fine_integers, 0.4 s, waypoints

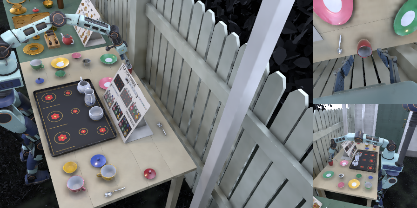R 792 6 121, 31 3 -95, -7 100 1, 90. Base. Camera 126 -1606 1443, 36 61 -70, 90 -44 9
79196,598,12123,-949,28231,313,8964,0,0,0

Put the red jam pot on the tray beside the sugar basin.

80906,954,11531,-702,27975,259,8963,-2,-13,0
